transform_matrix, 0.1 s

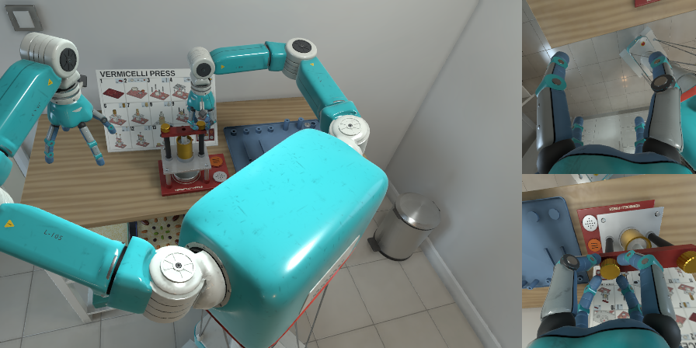R 483 -170 249, 0 0 -100, 99 12 0, 36, tips 0 -24 123, 24 0 123, 0 25 123, -25 0 123. L 449 207 409, 0 0 -100, 0 -100 0, 126, tips 0 73 123, 73 0 123, 0 -73 123, -73 0 123. Base. Camera -186 401 973, 39 -56 -73, -73 -67 12
right matrix: -0.116 0.993 0.000 0.483 0.993 0.116 0.003 -0.170 0.003 0.000 -1.000 0.249; gripper: 0.036; thumb: 0.000 -0.024 0.123; index: 0.024 0.000 0.123; middle: 0.000 0.025 0.123; ring: -0.025 0.000 0.123
left matrix: 1.000 0.000 -0.002 0.449 0.000 -1.000 0.000 0.207 -0.002 0.000 -1.000 0.409; gripper: 0.126; thumb: 0.000 0.073 0.123; index: 0.073 0.000 0.123; middle: 0.000 -0.073 0.123; ring: -0.073 0.000 0.123
base: 0.000 0.000 0.000

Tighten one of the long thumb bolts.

right matrix: -0.568 0.823 0.005 0.483 0.823 0.568 0.005 -0.170 0.002 0.007 -1.000 0.248; gripper: 0.026; thumb: 0.000 -0.018 0.123; index: 0.020 0.000 0.123; middle: 0.000 0.020 0.123; ring: -0.021 0.000 0.123
left matrix: 1.000 0.000 -0.001 0.449 0.000 -1.000 0.000 0.207 -0.001 0.000 -1.000 0.409
